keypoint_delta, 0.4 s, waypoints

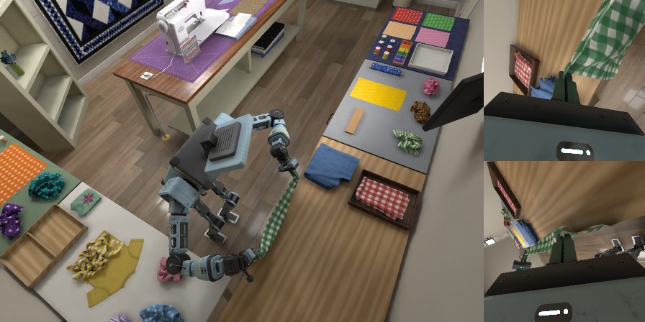R -25 1408 383, 58 71 40, -57 70 -42, 2. L 219 1408 828, 53 71 -47, -65 69 30, 2. Base. Camera 1576, -6 82 56, 100 8 0

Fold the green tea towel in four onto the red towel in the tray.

R537501480500504494504497498 L538502479503497499497504502
